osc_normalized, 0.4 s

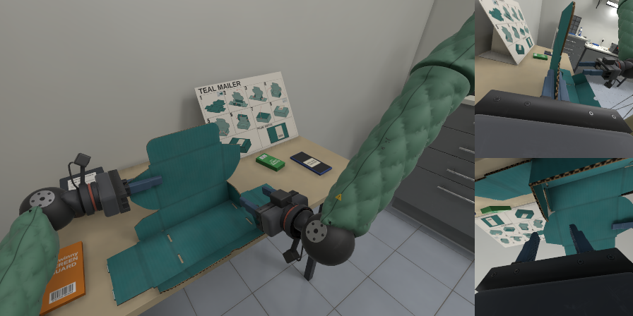R 740 54 111, 97 5 -24, -5 100 0, 60. L 874 254 161, 4 -100 -9, -100 -4 3, 3. Base. Camera 385 313 504, 73 -43 -54, -52 -85 -2

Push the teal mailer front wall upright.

[0.004, 0.001, -0.133, 0.000, 0.000, 0.000, -0.09, -0.003, 0.003, 0.002, 0.000, 0.000, 0.000, 1.00, 0.000, 0.000, 0.000]
